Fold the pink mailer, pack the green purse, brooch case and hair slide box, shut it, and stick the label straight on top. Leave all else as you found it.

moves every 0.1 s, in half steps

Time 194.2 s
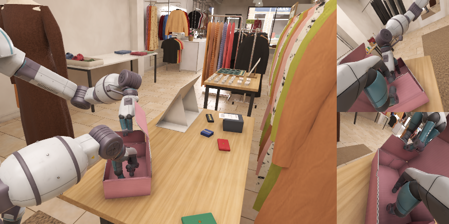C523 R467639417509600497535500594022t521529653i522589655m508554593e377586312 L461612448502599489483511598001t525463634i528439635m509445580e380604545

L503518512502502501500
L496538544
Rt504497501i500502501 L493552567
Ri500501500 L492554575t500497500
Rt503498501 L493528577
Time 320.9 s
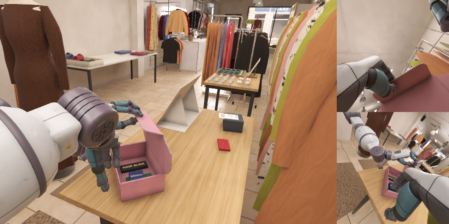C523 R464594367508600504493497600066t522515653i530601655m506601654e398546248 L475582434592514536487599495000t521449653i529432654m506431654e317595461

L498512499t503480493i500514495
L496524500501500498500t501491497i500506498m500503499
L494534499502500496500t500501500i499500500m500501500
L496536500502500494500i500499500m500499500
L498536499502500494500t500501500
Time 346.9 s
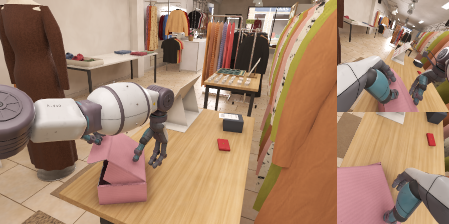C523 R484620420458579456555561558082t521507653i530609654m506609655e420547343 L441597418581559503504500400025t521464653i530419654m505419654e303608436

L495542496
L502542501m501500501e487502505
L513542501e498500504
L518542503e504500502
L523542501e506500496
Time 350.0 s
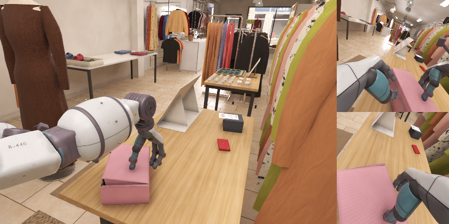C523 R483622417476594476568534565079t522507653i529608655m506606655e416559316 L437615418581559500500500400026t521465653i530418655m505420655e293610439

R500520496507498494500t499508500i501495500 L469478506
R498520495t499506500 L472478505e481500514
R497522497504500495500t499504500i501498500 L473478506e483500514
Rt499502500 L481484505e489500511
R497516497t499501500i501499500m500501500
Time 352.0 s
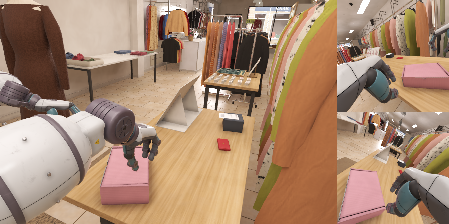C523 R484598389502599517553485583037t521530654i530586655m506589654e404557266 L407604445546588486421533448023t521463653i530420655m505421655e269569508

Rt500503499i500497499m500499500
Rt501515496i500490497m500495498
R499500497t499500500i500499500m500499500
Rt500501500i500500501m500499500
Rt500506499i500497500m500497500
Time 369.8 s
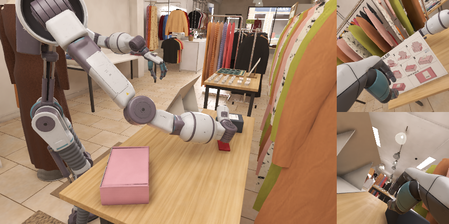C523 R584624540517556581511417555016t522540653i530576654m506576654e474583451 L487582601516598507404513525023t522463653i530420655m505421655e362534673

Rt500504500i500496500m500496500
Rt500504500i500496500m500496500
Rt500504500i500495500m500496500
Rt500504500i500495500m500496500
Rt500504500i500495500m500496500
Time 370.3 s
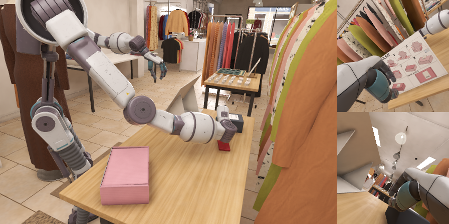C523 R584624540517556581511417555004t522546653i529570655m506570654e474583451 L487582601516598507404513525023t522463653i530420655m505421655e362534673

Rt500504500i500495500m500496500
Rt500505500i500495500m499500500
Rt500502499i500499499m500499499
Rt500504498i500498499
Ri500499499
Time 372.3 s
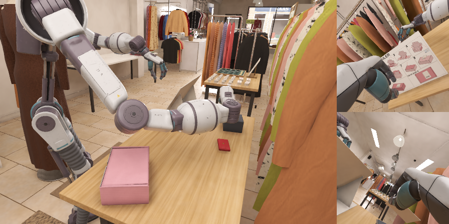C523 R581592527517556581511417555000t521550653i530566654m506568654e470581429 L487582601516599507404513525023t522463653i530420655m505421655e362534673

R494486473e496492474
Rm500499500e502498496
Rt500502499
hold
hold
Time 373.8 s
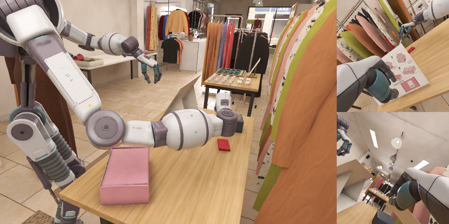C523 R570592495520556581514417554000t521550652i530566654m506567654e454580399 L479582575516599507405513529023t522463653i530420655m505421655e357534651

B451464485
B448462484
B447461484
B446460484
B446460484
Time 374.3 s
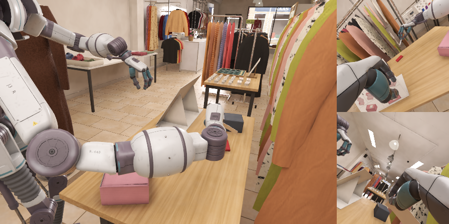C523 R553592455524556580516417553000t521550652i530566654m506567654e432580366 L467582540516599506407513534023t522463653i530420655m505421655e349534623

B446461484
B448462484
B451464485
B454466486
B457468487
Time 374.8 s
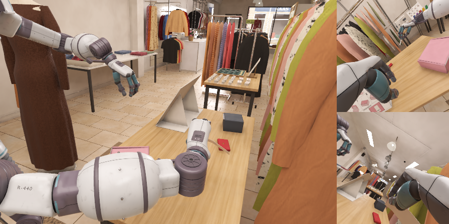C523 R533592414529556578519417552000t521550652i530566654m506567654e409580335 L452581503517598505409513539023t522463653i530420655m505421655e340534596

B461471489
B466475490
B472480492
B478484493
B484488495
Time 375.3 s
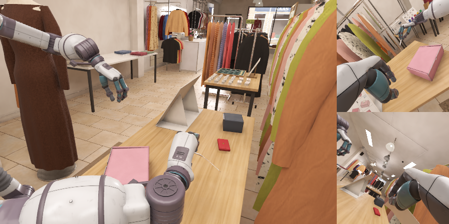C523 R520592393531555577521417551000t521550652i530566654m506567654e393580316 L443581484517598505410513542023t522463653i530420655m505421655e333534579

B491492497
hold
hold
hold
hold
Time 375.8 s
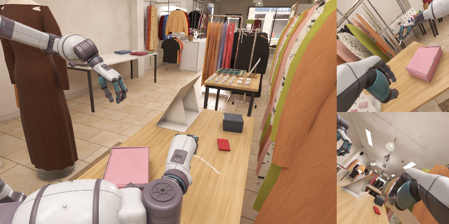C523 R520592391531556577521417552000t521550652i530566654m506567654e391580313 L442582483517599504410513542023t522463653i530420655m505421655e333534577

hold
hold
hold
hold
hold
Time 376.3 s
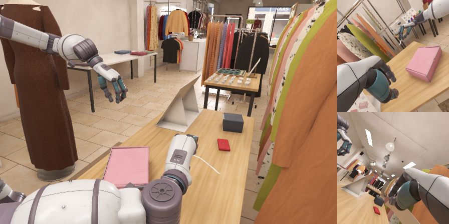C523 R520592391531556577521417551000t521550652i530566654m506567654e391580313 L442582482517599504410513542023t522463653i530420655m505421655e332534577

hold
R464504498505490498500
R431510494509480495500
R410516492511476494500
R410512492511474494500e463516484 L505498493500504500500
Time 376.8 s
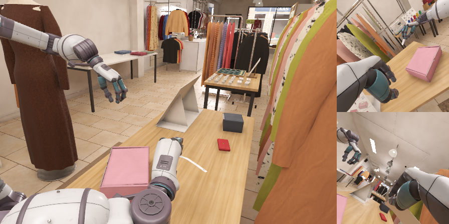C523 R506593390524550583512414549000t521550652i530566654m506567654e386583312 L442582482517599504410513542023t522463653i530420655m505421655e332534577

R410514496511474494500e465512485 L530490465500520504500
R413514495511472494500e470512489 L560486432501540509500
R414516498513472495500i500498499e473514497 L578484409502550512500
R417520501512470497500t501502500 L578498403502552512500
R417522510513468495500 L573506401501550509500
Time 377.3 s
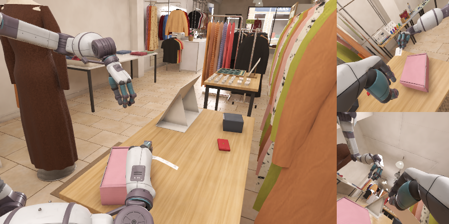C523 R484597390506541591498409541000t521550652i530565654m506567654e377587309 L457580464510600501431506572023t522463653i530420655m505421655e354533568

R416522518514468493500 L568514403499546508500
R415526525516466494500 L565524404499544508500
R418524528516466494500e501514524 L563530403501542509500
R427526530514466493500t501502499 L563538403501540507500
R435530531511470494500 L561542402499538506500
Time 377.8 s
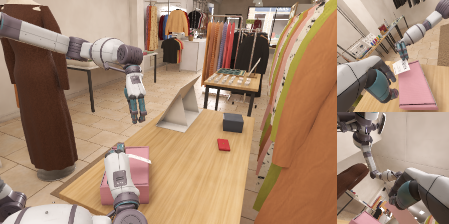C523 R463603396483530594482405527000t521551652i530566654m506567654e375591315 L473587439501600499461502592023t522463653i530420655m505421655e382536545

R452532536508480497500 L557550402499538506500e583518383
R471530538i500499500 L553552405499536506500
R487518525 L553552407502534505500
Rt500501500 L547554411502530505500
L530536441501520503500
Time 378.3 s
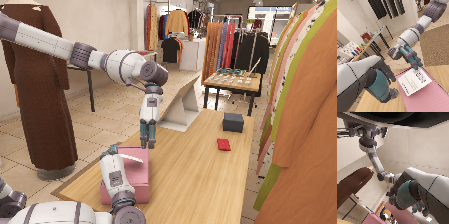C523 R457608402478528593480405523000t521550652i530566654m506567654e375594320 L486600416494600499490500600023t522463653i530420655m505421655e401540513

L513514475
R499498502t501501500
hold
hold
hold
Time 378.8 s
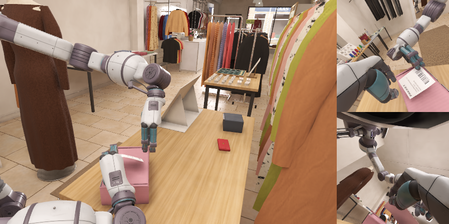C523 R457608403477528593480405524000t521550653i530566654m506567654e375594320 L487601415495600499492500600023t522463653i530420655m505421655e402541508

hold
R503502497 L501500498
hold
hold
hold
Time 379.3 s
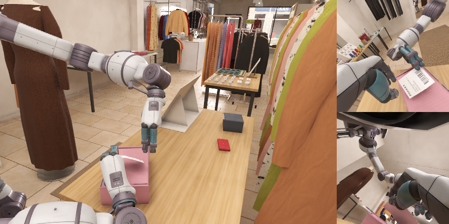C523 R457608402478528593480405524000t521550653i530566654m506567654e375594320 L487601415495600499492500600023t522463653i530420655m505421655e402541508

hold
R499504502502498496500 L490504502
R500508504502496490500 L479508504
R501510507503494488500 L473512508
R501508507503494488500 L472512510e487504525
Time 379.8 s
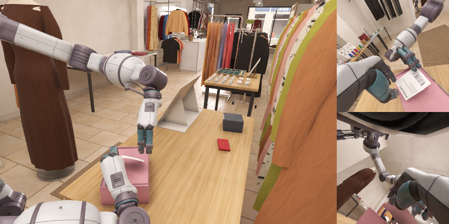C523 R458610403477528593474406521000t521550653i530566654m506567654e377593322 L483602416495600500492500600023t522463653i530420655m505421655e400542511

R499510506503494488500 L473512508500502500500e487504525
R502510505503496488500 L473510506
R500512504502496490500t501502500 L476512505
R500510504501496492500 L481512503
R501510503 L490514502
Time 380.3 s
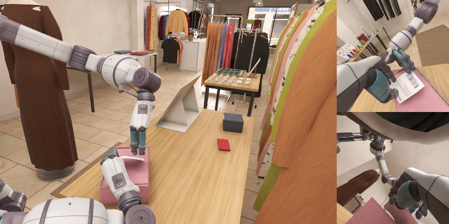C523 R458612404476527593465408518000t521551653i530566654m506567654e381593326 L477605417495600500493500600023t522463653i530420655m505421655e397544516

R502512501t501502499m500499500 L495520502
R500514500i500498500 L499520502
R500512500 L500516500
hold
hold
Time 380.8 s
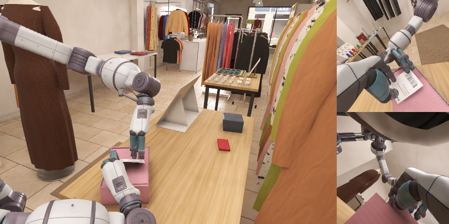C523 R458615404476528593465408518000t521551652i530565655m506567654e382593327 L477609417495600500493500600023t522463653i530420655m505421655e396546515

hold
hold
hold
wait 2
R499500502 L499500502
hold
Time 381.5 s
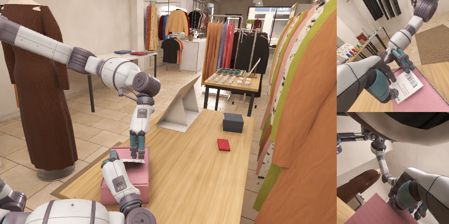C523 R458615404476528593465408518000t521551652i530565655m506567654e382593327 L477609417495600500493500600023t522463653i530420655m505421655e396546515

R499500502 L499498502
hold
hold
hold
L500512500
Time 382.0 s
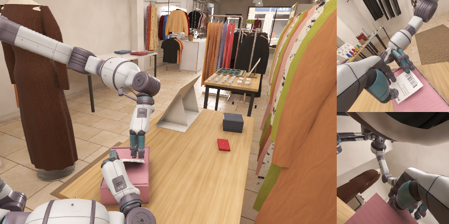C523 R458615404476528593465408518000t521551652i530565655m506567654e381593327 L477609417495600500493500600023t522463653i530420655m505421655e396546516

L500520500
L499524497
L500520496
L498518495
L498518495
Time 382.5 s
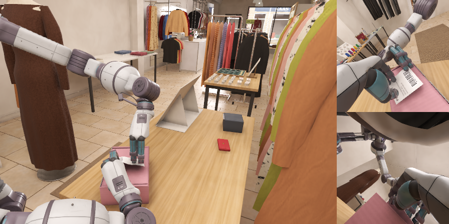C523 R458615404476528593465408518000t521551652i530565655m506567654e381593327 L476614417495600500493500600023t522463653i530420655m505421655e396548514

L498516495
L498516495
hold
hold
hold
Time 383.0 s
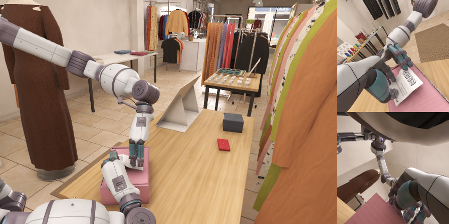C523 R458615404476528593465408518000t521551652i530565655m506566654e381593327 L476617416495600500493500600023t522463653i530420655m505421655e395550513

hold
hold
R498500504500504500500
R498498506500508500500
R496500505500510500500e478506484 L499500497
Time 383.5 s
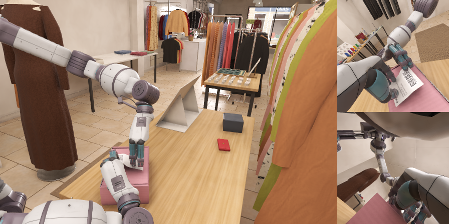C523 R457615405479528594465408519000t521551652i530565655m506566654e380594326 L476617416495600500493500600023t522463653i530420655m505421655e395550513

R496498505500510500500 L499500497e502494501
R498502504500506504500 L501504498e502496501
R502500501499502506500 L502508501e501498498
R506502501499502508500 L502514501
R506500501501502509500 L502510501
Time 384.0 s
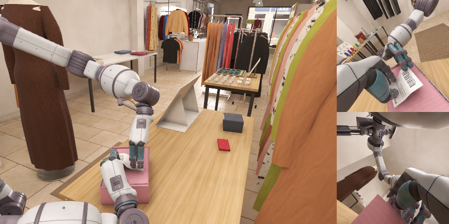C523 R458615406481528594469407521000t521551652i530565655m506566654e377595325 L476618416495600500493500600023t522463653i530420655m505421655e396550513

L502506501
L500504500
hold
hold
hold
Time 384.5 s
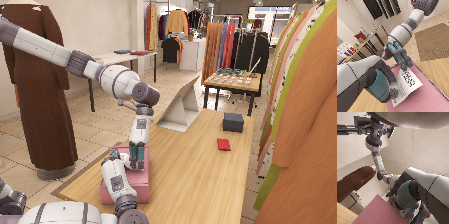C523 R458615406481527594472406521000t521551652i530565655m506566654e377595325 L476619416495600500493500600023t522463653i530420655m505421655e396550512

hold
R499502502500502500500 L500502500
R498502504500504500500
R498502504500506500500 L500504500
L498508499
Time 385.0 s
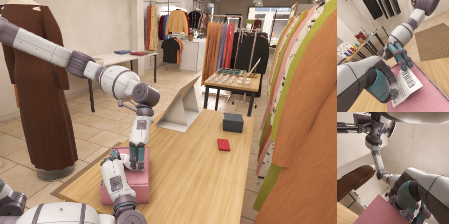C523 R458615406484527595473406522000t521551652i530565655m506566654e376595325 L476619416495600500493500600023t522463653i530420655m505421655e396550512

L499512497
R502500501 L499518497
L500518500
L499518502
Lm500498501
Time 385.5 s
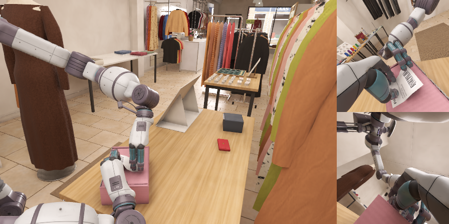C523 R458615407484527595473406522000t521550653i530566655m506566654e376595325 L476621415495600499493500600022t522463653i530421655m506422654e395551511

hold
Lt499500500m500497501
hold
hold
Lm500497502
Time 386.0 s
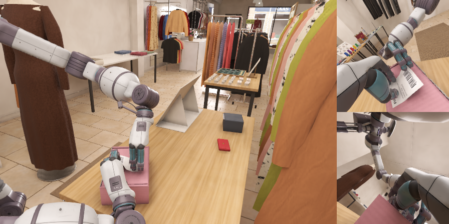C523 R458615407484527595473406522000t521550653i530565655m506566654e375595325 L476621415495600500493500600022t522463653i530421655m506422654e395551511

R507498499 Lm500496502
Li499499500
hold
hold
Lm500495503
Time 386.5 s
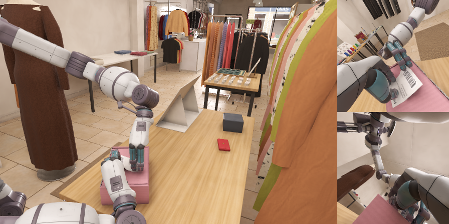C523 R458615406484527595473406522000t521550652i530566655m506566654e376595325 L476621415495600500493500600022t522463653i529420655m506422654e395551511

Rt501499500i500501499m500502500 Li501501500
Rt501494501i500507500m500506501
Rt500490501i500510500m500509501
R502500501m500507500 Lm500494503
Rt500492500 Lt498501500
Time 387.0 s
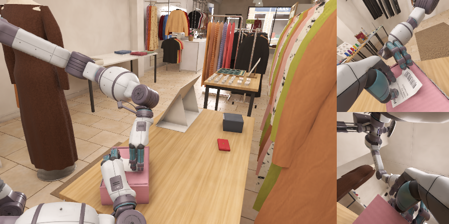C523 R458615407484527595473406522011t521542653i530574655m506574655e376595325 L476621415496600500492500600022t522463653i530421655m506422654e395551511

hold
Rm500501500 Lt498501501
hold
R503500499 Lm500493504
R503498499t500501500 Lt498502500
